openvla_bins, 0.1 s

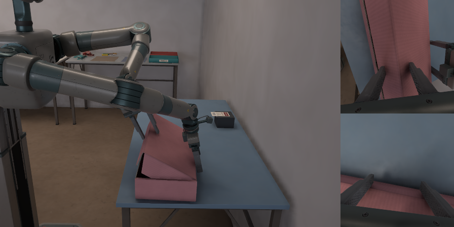R 130 217 1386, 22 87 44, -1 46 -89, 120. L -93 92 1379, 40 86 31, 92 -37 -17, 61. Base. Camera 752, 3 -94 -34

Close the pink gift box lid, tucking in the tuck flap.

128 128 128 128 128 128 238 129 128 128 128 128 128 119 128 128 128
